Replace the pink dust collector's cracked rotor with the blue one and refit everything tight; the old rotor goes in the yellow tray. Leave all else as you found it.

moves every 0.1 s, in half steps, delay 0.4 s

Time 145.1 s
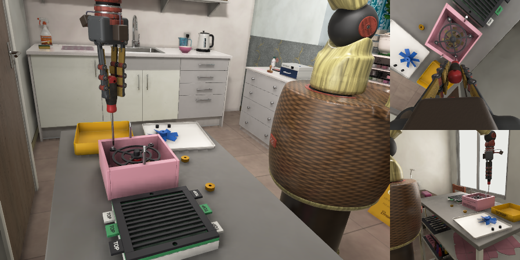C522 R448544433500600500444500417029e538422452

R502496501498620499500
R502496501501620498500
R502496501501618498500
R500496500500618500500
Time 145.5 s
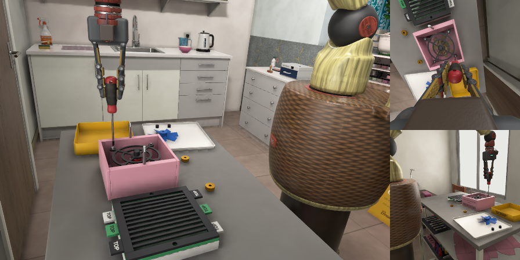C522 R448545432500600501400500492029e538422451

R499494502499620502500
R501494503500620500500
R500496504498620499500
R500496504500620500500
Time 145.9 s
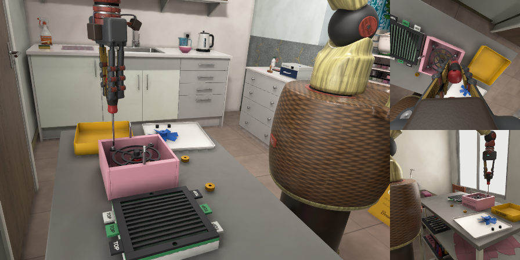C522 R448545432501600500432500573029e538423451

R500496504500618500500
R501496503500618500500
R503496503500620500500
R502496505500620500500
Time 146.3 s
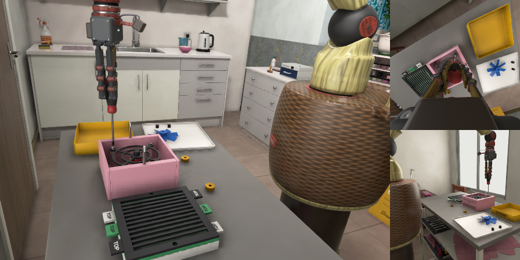C522 R447544432500600500515500599029e538423451

R502496505500618500500
R503496503500610500500
R503504503500570500500
R503510503499518502500
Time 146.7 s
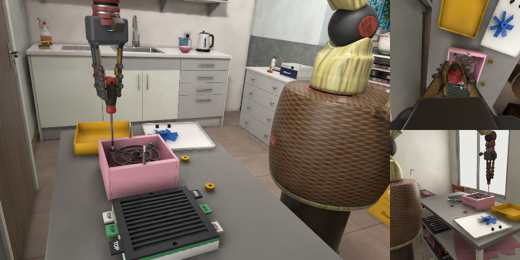C522 R447544432500600500587500550029e538423451

R504508502499454502500
R502506501500406500500
R502504501500384500500
R502504501500380500500
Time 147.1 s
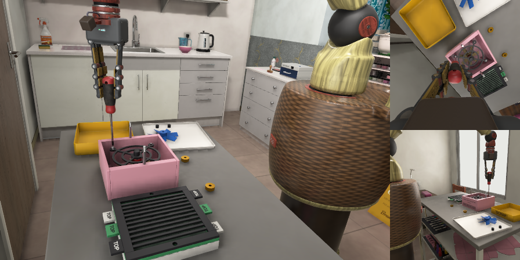C522 R447545433500600500598500478029e537423452

R504500502501380503500
R507500503501372503500
R507498505504370502500
R506498502504372502500
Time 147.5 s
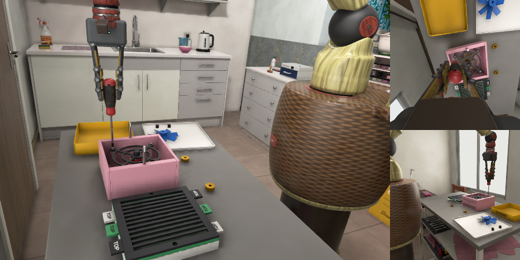C522 R447546432500600499594500534029e537424452

R501498503503374503500
R500498504504374506500
R500498504502372505500
R502498505502370505500
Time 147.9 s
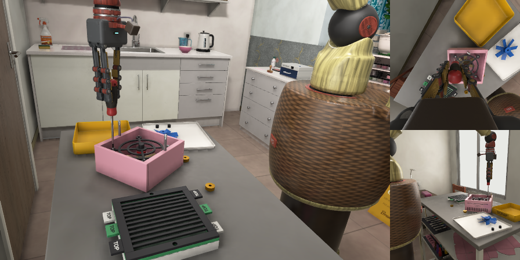C522 R448546432501600498534501594030e537424452

R505498504500374504500
R505498504501376503500
R505498504502378501500
R501498503499376502500
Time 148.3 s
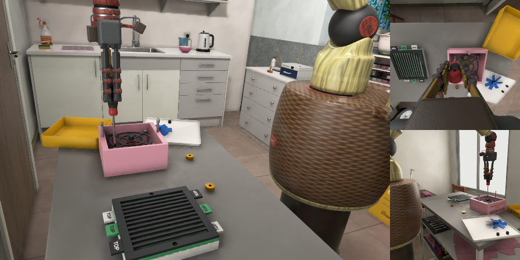C522 R448546432501600499448501585030e537424451

R500498500497374503500
R500498500497374503500
R503498503497378501500
R505498504500380500500
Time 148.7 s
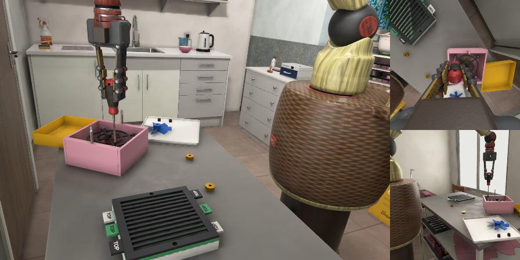C522 R448546433501600501401501512030e537423451

R503498503500376500500
R502498501498382499500
R504498500497424497500
R506498500499470497500
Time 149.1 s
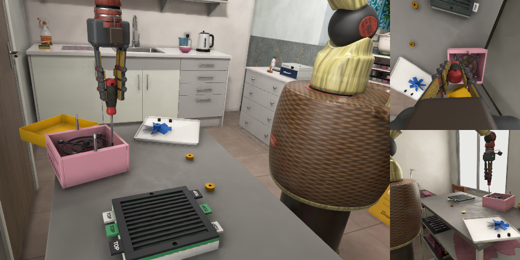C522 R448546433500600500429500429030e538423452

hold
hold
R503486503499502497500
R504474502499514497500
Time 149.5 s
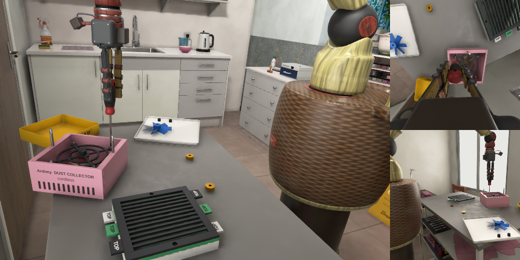C522 R447546433499600500497500400030e538423452

R506466500499550497500
R509470499500588500500
R512476498500604500500
R514480497500606500500
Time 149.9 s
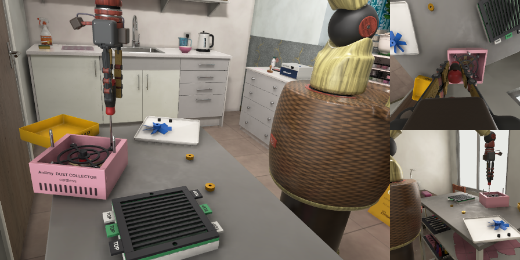C522 R448546433499600500497500400030e538423452

R519488495500606500500
R525492493501606498500
R527494492499606497500
R527494492500606500500
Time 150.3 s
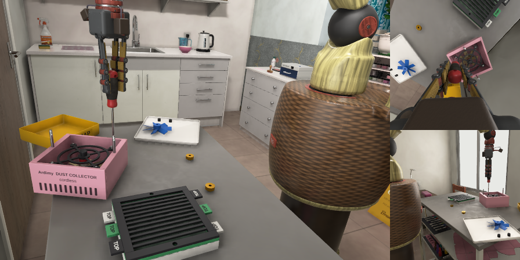C522 R449540432500600500445500417030e540420452

R529496492500606500500
R531494493500606500500
R529494492498606499500
R528496490498606499500
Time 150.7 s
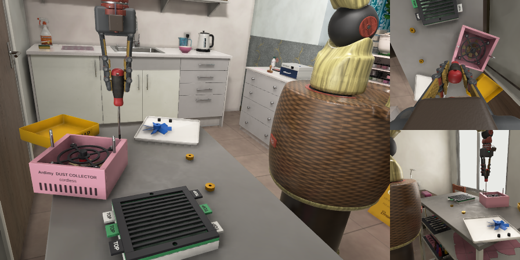C522 R454539430500600500402500482030e543417451

R530496491501606498500
R529496492501606498500
R527494492498606499500
R529496492498606499500
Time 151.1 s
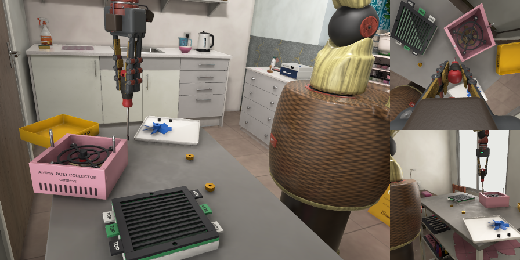C522 R459538428500600500418500558030e548414451

R529494492501606498500
R530494491501606498500
R528496490500606500500
R529496492500606500500
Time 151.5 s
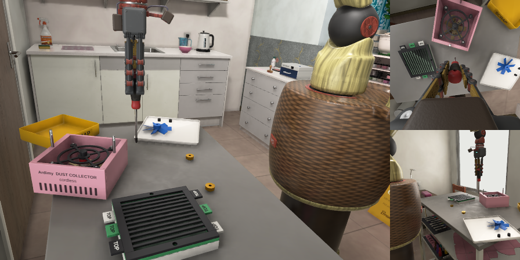C522 R465538426500600500484500599030e551412450

R529496492498606499500
R529494492498606499500
R529494492501606498500
R528496490501606498500
